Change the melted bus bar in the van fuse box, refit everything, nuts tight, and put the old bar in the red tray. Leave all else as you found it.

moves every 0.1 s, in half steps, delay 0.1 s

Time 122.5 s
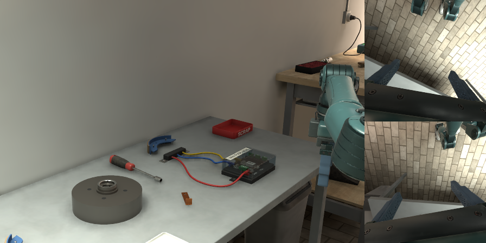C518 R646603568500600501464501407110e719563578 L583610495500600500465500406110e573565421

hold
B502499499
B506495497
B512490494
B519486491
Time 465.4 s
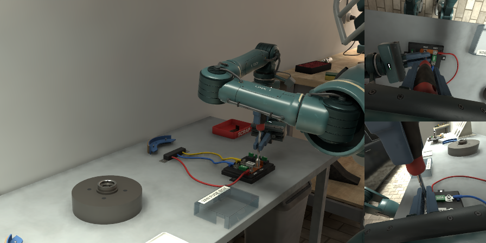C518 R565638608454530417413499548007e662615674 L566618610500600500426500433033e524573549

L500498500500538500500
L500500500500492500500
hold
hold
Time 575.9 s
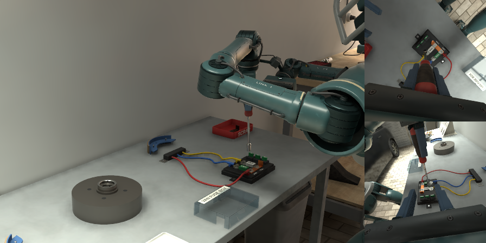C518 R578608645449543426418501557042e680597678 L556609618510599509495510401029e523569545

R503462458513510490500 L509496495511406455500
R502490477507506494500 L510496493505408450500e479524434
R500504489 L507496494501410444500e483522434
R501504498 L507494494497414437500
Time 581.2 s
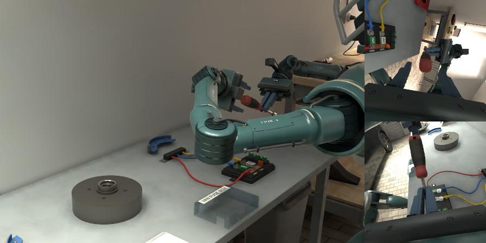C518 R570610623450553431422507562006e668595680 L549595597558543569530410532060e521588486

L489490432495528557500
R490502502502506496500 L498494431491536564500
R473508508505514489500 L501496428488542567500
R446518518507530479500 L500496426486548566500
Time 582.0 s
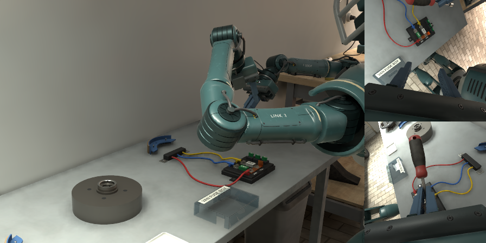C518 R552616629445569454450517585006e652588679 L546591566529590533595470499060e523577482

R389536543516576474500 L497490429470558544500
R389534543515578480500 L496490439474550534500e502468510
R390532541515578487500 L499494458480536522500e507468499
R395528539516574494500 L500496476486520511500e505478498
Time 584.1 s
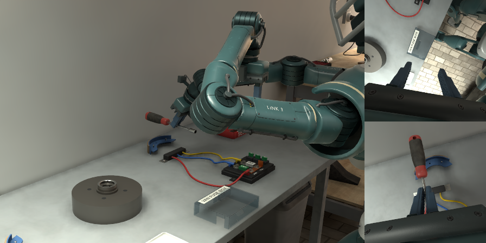C518 R497632643458582538567500574006e593581635 L540588542501600500588499453060e519568479

B499533500
B500535500
B500535500
B500535500
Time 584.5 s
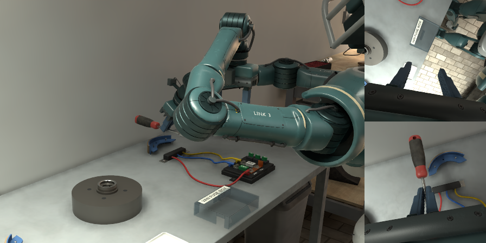C518 R488632632458582538567500574006e585581624 L532588530501600500588499453060e510568467

B499534500
B499533500
B500530500
B500527500
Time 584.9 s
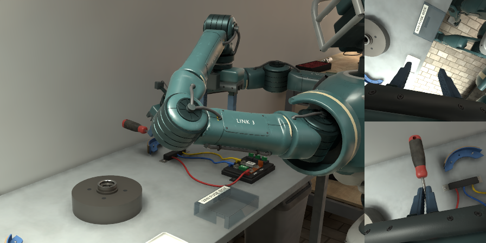C518 R478632620458582538567500574006e575581612 L522588518501600500588499453060e500568455

B500523500
B499518500
B500512500
B500506500
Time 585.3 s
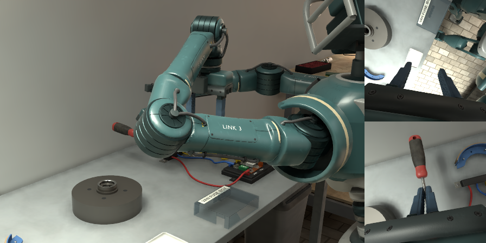C518 R472632612458582538567500574006e568581603 L515588510501600500588499453060e494568447

hold
hold
hold
hold
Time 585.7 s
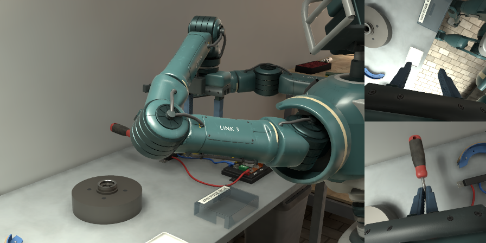C518 R471632611458582538567500574006e568581602 L515588509501600500588499453060e493568446

R499512497
R499528497
R497550492500498500500
R496566489
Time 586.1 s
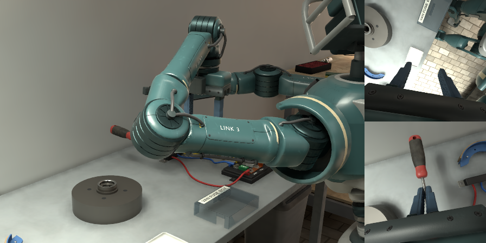C518 R471635610458582538567500574006e567583602 L515588509501600500588499453060e493568446

R496570489
R495566491
R497558492499498502500
R499544497
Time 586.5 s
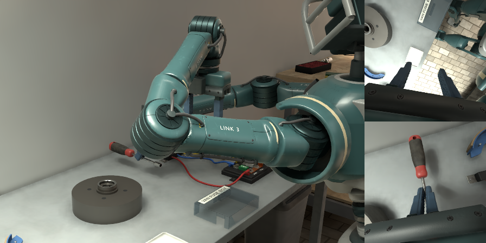C518 R469650608458582538566500575006e566591598 L515588509501600500588499453060e493568446

R500536500
R501530498
R501520498
R500512500
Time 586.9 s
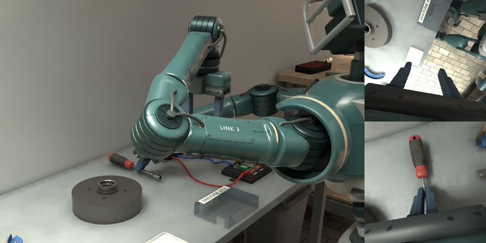C518 R469658608457582537566500575006e565596596 L515588509501600500588499453060e493568446

hold
hold
hold
hold
hold
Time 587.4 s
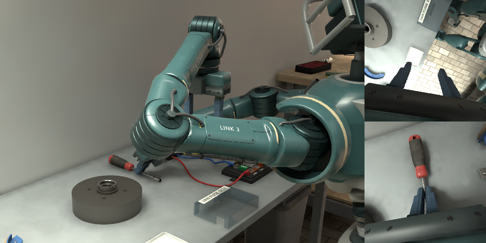C518 R469660608456582538566500576006e565597596 L515588509501600500588499453060e493568446

R502502501
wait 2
R502504501
hold
R502506501
R502508501
R500500500500500500500
hold
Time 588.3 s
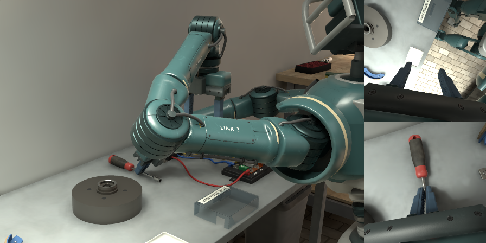C518 R469660608456582537565501576006e566597596 L515588509501600500588500453060e493568446

hold
hold
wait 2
R502500501501500498524
hold
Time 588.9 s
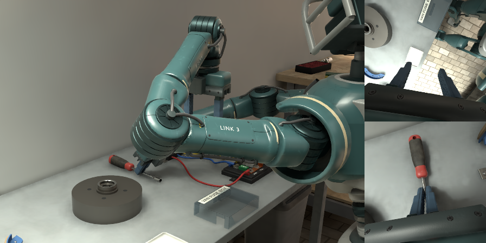C518 R469660608456582537565501576006e566597596 L515588509501600500588499453060e493568446

hold
hold
hold
hold
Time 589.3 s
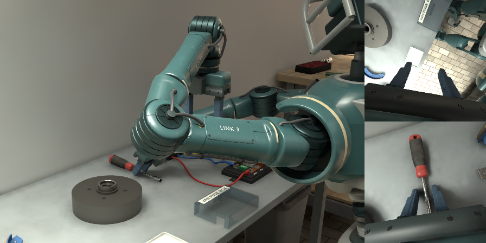C518 R470660608457582538565500576030e566597596 L515588509501600500588499453060e493568446

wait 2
R500494500
R500488500
R500480500
R500472500500500500540
R499460502500500500540
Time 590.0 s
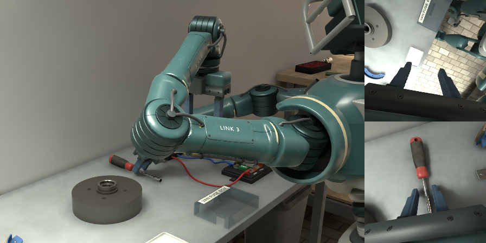C518 R470657608457582538565500576030e566595597 L515588509501600500588499453060e493568446

R500450500500500500540
R500436500500502500540
R500424500
R499418502
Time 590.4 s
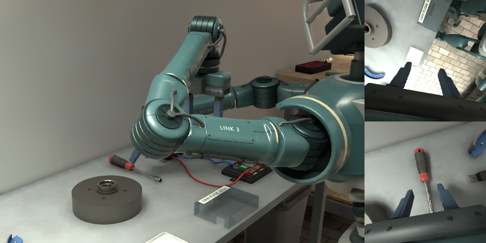C518 R470646608457582538566500575057e566589600 L515588509501600500588499453060e493568446

R502418501501498498500
R512424503502494496500
R529434504501488492500
R560456507504476482500
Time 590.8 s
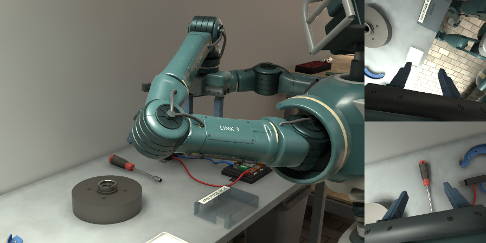C518 R471628608457582538564499577079e568580602 L514588509501600500588499453060e493568446

R590476509506464472500
R610488513507456468500
R619494513506452467500
R623496513504450467500
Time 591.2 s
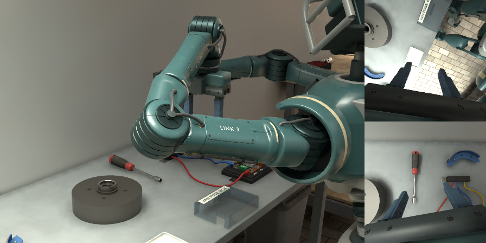C518 R488621610463588531542486590079e579572617 L515588509501600500588499453060e493568446

R623496513502448466500
R623498513501446468500
R623496513500446471500
R621496512497446472500
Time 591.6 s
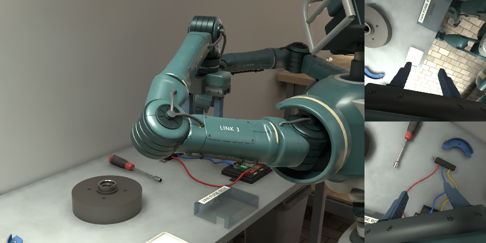C518 R516620613475594522500478597079e598569631 L514588509501600500588499453060e493568446

R624496511495446472500
R622494510494444473500
R621494512493444477500e593502521
R617494512492446479500e594504515
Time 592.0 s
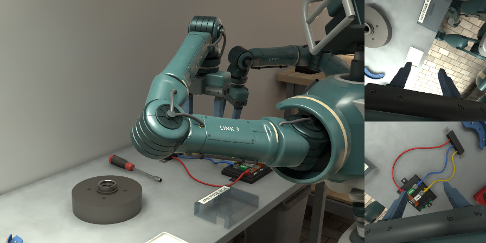C518 R543619615487598511456484589079e618569639 L515588509501600500588499453060e493568446

R609494511491450481500e586510509
R584496508491462485500e568508504
R552498506493476490500
R525500502496488494500
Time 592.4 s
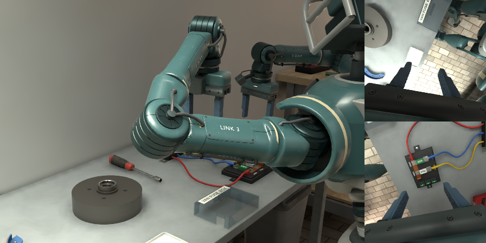C518 R565617617497600502426496568079e637570641 L515588509501600500588499453060e493568446

hold
hold
hold
hold
hold
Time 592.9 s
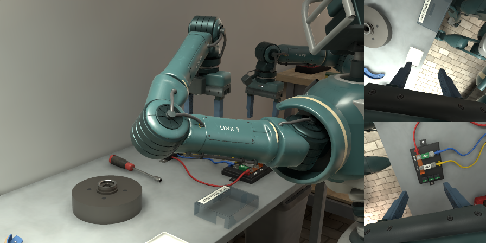C518 R568617617499600501423499564079e639571641 L515588509501600500588499453060e493568446

B500497500
B500492500
B500486500
B500481500
B500477500
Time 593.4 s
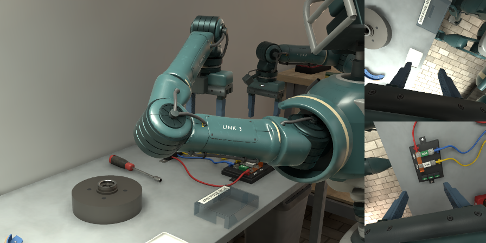C518 R570617620499600501423499564079e641571644 L516588512501600500588499453060e495568449

B501473501
B501470501
B500467500
B500465500
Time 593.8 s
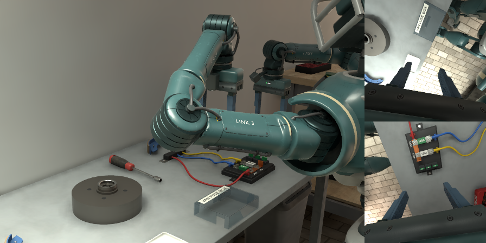C518 R577617629499600501423499564079e648571653 L524588521501600500588499453060e502568458

B500464500
B500465501
B501467501
B501468500
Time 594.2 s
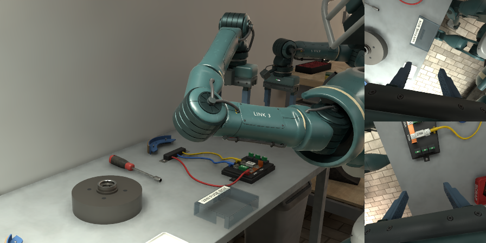C518 R587617641499600501423499564079e658571665 L534588533501600500588499453060e512568470

B500471500
B500474500
B500479500
B500484500
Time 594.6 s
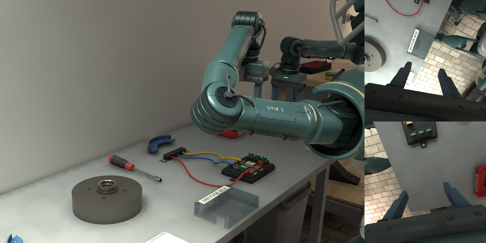C518 R596617651499600501423499564079e666571675 L542588543501600500588500453060e520568480

B500489500
B500494500
hold
hold
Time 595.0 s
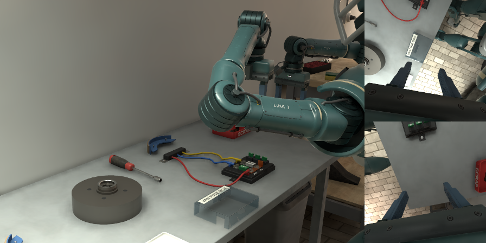C518 R599617655499600501423499564079e669571679 L545588547501600500588500453060e524568484

hold
hold
L500502500500500500470
L496518500500502500500e505502489
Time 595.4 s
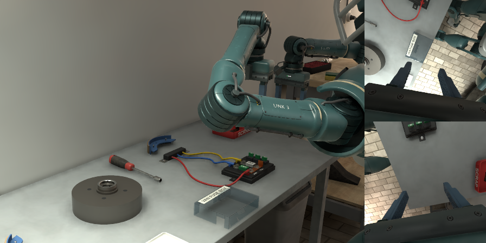C518 R599617655499600501423499564079e669571679 L545588547501600500588499453060e524568484

L488540501500506500500e508508477
L479570502500510500500
L472596503500512500500
L470612504500512500500
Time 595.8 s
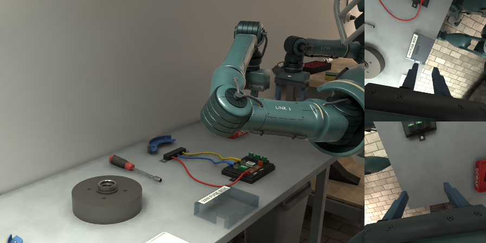C518 R599617655499600501423499564079e669571679 L543597547501600500586499450030e525571480

L470614504502514501500
L472608503502514501500
L475602502501512503500
L482590501501508503500
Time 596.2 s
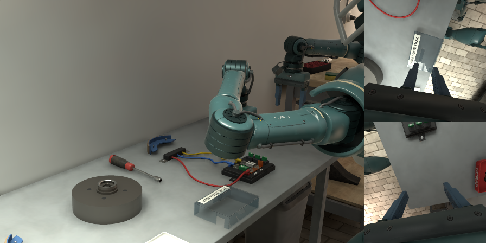C518 R599617655499600501423499564079e669571679 L536622548501600500581499441030e527581475

L491572500
L497548501
L500528500500500500500
L500512500
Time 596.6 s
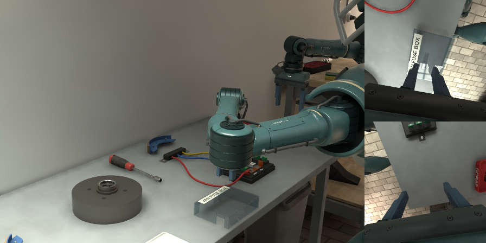C518 R599617655499600501423499564079e669571679 L534638548500600500579500438030e527585473

hold
hold
L500508500
L500518500
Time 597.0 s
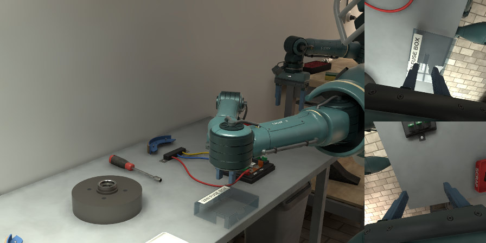C518 R599617655499600501423499564079e669571679 L534640548500600500578500438030e527586473

L500530500
L500538500
L500540500
L500536500
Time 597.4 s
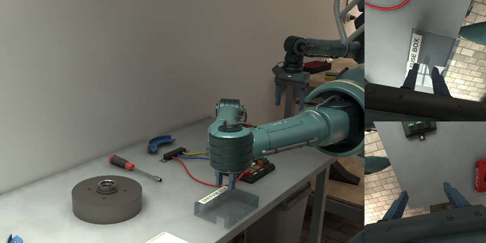C518 R599617655499600501423499564079e669571679 L534646548500600500579500438030e527587473

L500526500
L499516502
hold
hold
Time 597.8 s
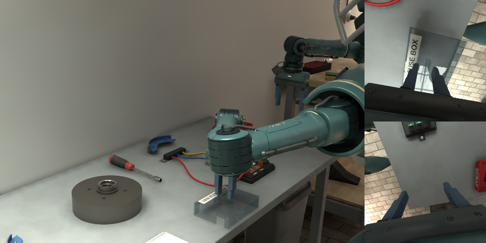C518 R599617655499600501423499564079e669571679 L534652548500600500579500438030e527589474

L500500500499500502470
hold
hold
hold
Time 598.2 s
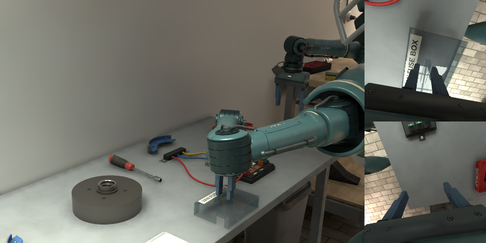C518 R599617655499600501423499564079e669571679 L533652548499600499579500438022e527589474

hold
hold
hold
hold
L500490500
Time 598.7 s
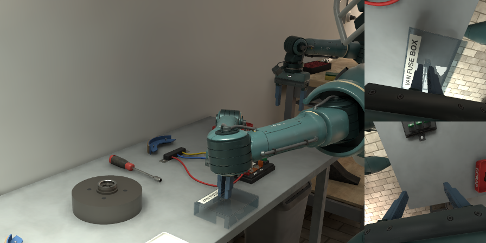C518 R599617655499600501423499564079e669571679 L534652548499600499579500438012e527589474

L500478500
L500462500
L500450500
L500444504
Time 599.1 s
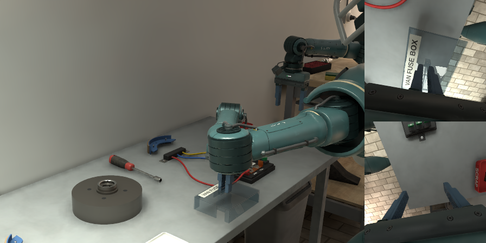C518 R599617655499600501423499564079e669571679 L534646548499600499578500438011e527588474

L505446513e489482515
L515460541e473484547
L524478570e459492578
L531490593501500498500e457498608
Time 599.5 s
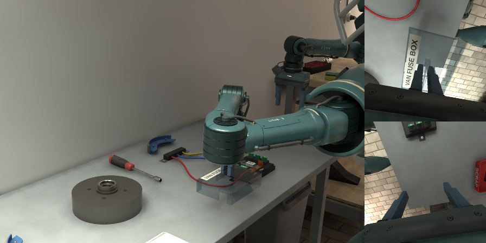C518 R599617655499600501423499564079e669571679 L536636554499600499579500438011e524585478

L536496606e461498623
L540498612
L541500610
L541500610
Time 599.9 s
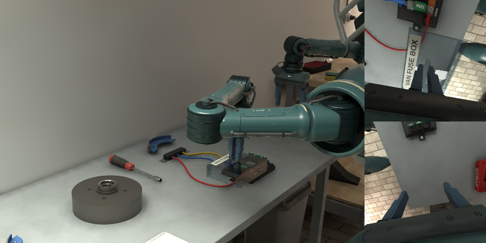C518 R599617655499600501423499564079e669571679 L544636578500600499579500438011e516584505

L539500611501500498500
L540500614
L539500611
L533506593
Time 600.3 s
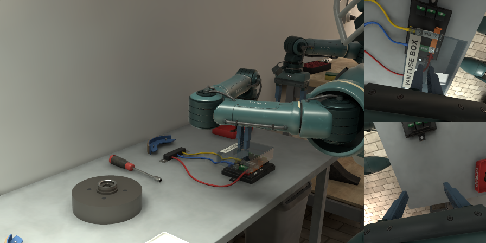C518 R599617655499600501423499564079e669571679 L553636602501600499579499438011e518585533

L524514574
L513516545
L505514519
L500508504
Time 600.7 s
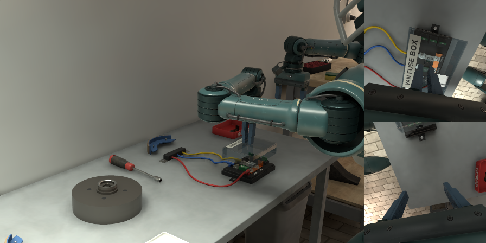C518 R599617655499600501423499564079e669571679 L558638616500600499579499438011e524586549

L500504500
hold
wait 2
L500498500
L500500500
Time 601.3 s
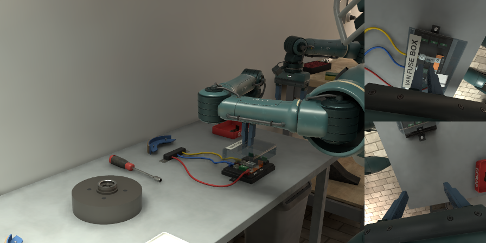C518 R599617655499600501423499564079e669571679 L558639616500600500579499438011e524587549

L502504501
L503514499
L503520499
L500524500
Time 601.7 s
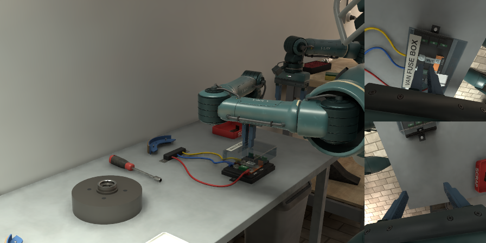C518 R599617655499600501423499564079e669571679 L558641616500600500579499438011e524587550

L500528500
L500526500
L500520500
L500516500
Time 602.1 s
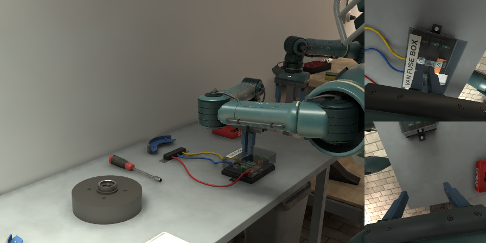C518 R599617655499600501423499564079e669571679 L558647616500600500579499438011e524590550

L502516501
L502516501501500498500
L500520500
L500524500
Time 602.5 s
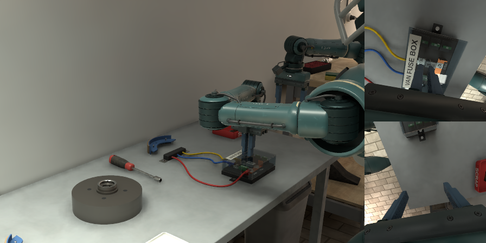C518 R599617655499600501423499564079e669571679 L558649616500600499578500438011e525591550

L502526501
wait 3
L502522501
L502516501
L502510501
L502504501
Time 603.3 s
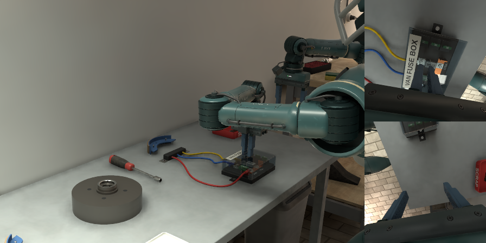C518 R599617655499600501423499564079e669571679 L558649616500600500578500438011e525591550

L502500501
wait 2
L502498501
hold
L502496501
hold
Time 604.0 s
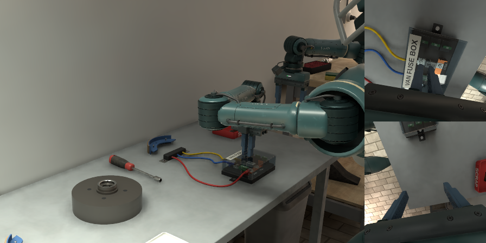C518 R599617655499600501423499564079e669571679 L558649616500600499578500438011e524591550

L502492501
hold
L500498500500500500500
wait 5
L500500500501500498500
hold
hold
L502500501501500498519
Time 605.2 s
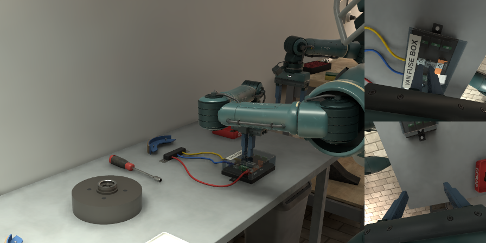C518 R599617655499600501423499564079e669571679 L558649616500600499578500438011e524591550

hold
hold
hold
hold
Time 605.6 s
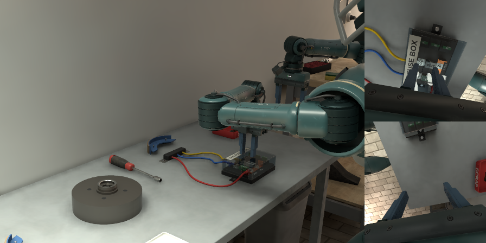C518 R599617655499600501423499564079e669571679 L558649617501600500578499438030e524591550

L498494499
L498486499
L500472500
L499460497500500500540
